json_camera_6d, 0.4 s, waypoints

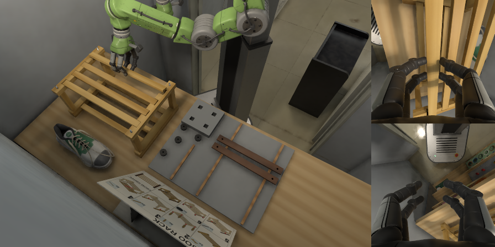R -91 -455 1271, 4 49 87, 33 81 -48, 42, tips 18 -29 147, 18 29 147, -18 29 147, -18 -28 147. L -244 -219 1073, -8 70 71, -54 57 -62, 20, tips 18 18 146, 18 -19 146, -18 -18 146, -18 18 146. Base. Camera 1024, -4 -49 -87
{"right": {"position": [-0.091, -0.455, 1.271], "rotation": [0.943, -0.307, 0.129, 0.330, 0.814, -0.477], "gripper": 0.042, "thumb": [0.018, -0.029, 0.147], "index": [0.018, 0.029, 0.147], "middle": [-0.018, 0.029, 0.147], "ring": [-0.018, -0.028, 0.147]}, "left": {"position": [-0.244, -0.219, 1.073], "rotation": [0.839, 0.432, -0.331, -0.538, 0.566, -0.625], "gripper": 0.020, "thumb": [0.018, 0.018, 0.146], "index": [0.018, -0.019, 0.146], "middle": [-0.018, -0.018, 0.146], "ring": [-0.018, 0.018, 0.146]}, "base": [0.000, 0.000, 0.000]}

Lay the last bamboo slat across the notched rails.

{"right": {"position": [-0.092, -0.454, 1.271], "rotation": [0.943, -0.307, 0.128, 0.330, 0.815, -0.477], "gripper": 0.042, "thumb": [0.018, -0.029, 0.147], "index": [0.018, 0.030, 0.147], "middle": [-0.018, 0.029, 0.147], "ring": [-0.018, -0.028, 0.147]}, "left": {"position": [-0.248, -0.218, 1.079], "rotation": [0.838, 0.432, -0.333, -0.539, 0.567, -0.622], "gripper": 0.005, "thumb": [0.018, 0.001, 0.139], "index": [0.018, 0.005, 0.135], "middle": [-0.018, 0.006, 0.135], "ring": [-0.018, -0.007, 0.135]}, "base": [0.000, 0.000, -0.001]}
